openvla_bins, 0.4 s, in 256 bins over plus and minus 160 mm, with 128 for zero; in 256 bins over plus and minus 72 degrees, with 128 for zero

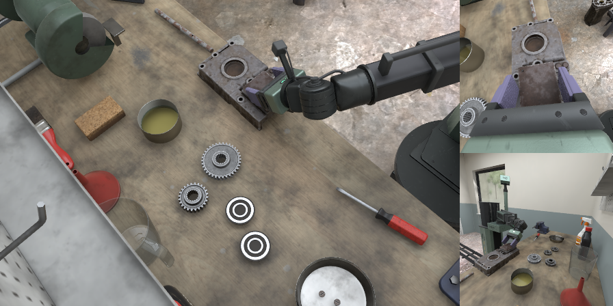R 83 -158 1015, -50 -28 82, 75 -62 24, 72. Camera 919, -9 -45 -89

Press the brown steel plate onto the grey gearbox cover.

126 129 134 124 131 127 169
